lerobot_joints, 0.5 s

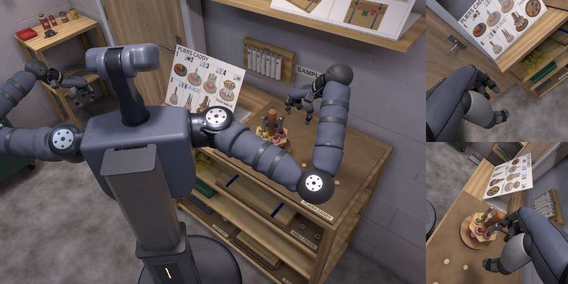R joints 99 138 -65 116 129 -98 -47, 151 -498 291, 0 0 -100, 80 60 0, 39, tips 15 10 124, 15 84 126, 6 44 74, -10 40 66, -22 39 59. L joints 119 84 -103 119 112 -67 -19, 427 297 253, 0 0 -100, -60 80 0, 20, tips 15 -22 125, 15 -72 125, 6 -44 74, -10 -40 66, -21 -39 59. Torso joints 714. Base. Camera -648 -220 1004, 71 1 -70, -7 -99 -9
{"right_j1.pos": 98.9, "right_j2.pos": 138.4, "right_j3.pos": -65.0, "right_j4.pos": 116.3, "right_j5.pos": 129.2, "right_j6.pos": -97.7, "right_j7.pos": -47.4, "right_grip.pos": 41, "right_thumb_x.pos": 14.8, "right_thumb_y.pos": 9.7, "right_thumb_z.pos": 124.4, "right_index_x.pos": 15.1, "right_index_y.pos": 84.4, "right_index_z.pos": 125.8, "right_middle_x.pos": 6.3, "right_middle_y.pos": 43.8, "right_middle_z.pos": 74.4, "right_ring_x.pos": -9.8, "right_ring_y.pos": 40.2, "right_ring_z.pos": 66.2, "right_little_x.pos": -21.6, "right_little_y.pos": 39.2, "right_little_z.pos": 59.2, "left_j1.pos": 119.5, "left_j2.pos": 83.9, "left_j3.pos": -103.3, "left_j4.pos": 118.8, "left_j5.pos": 112.1, "left_j6.pos": -67.1, "left_j7.pos": -18.8, "left_grip.pos": 21, "left_thumb_x.pos": 14.9, "left_thumb_y.pos": -22.3, "left_thumb_z.pos": 124.6, "left_index_x.pos": 15.4, "left_index_y.pos": -71.6, "left_index_z.pos": 125.4, "left_middle_x.pos": 6.4, "left_middle_y.pos": -43.6, "left_middle_z.pos": 74.1, "left_ring_x.pos": -9.8, "left_ring_y.pos": -40.3, "left_ring_z.pos": 66.3, "left_little_x.pos": -21.0, "left_little_y.pos": -39.0, "left_little_z.pos": 59.2, "t1.pos": 713.8, "forward.pos": 0.0, "left.pos": 0.0, "turn_left.pos": 0.0}

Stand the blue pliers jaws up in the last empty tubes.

{"done": true}
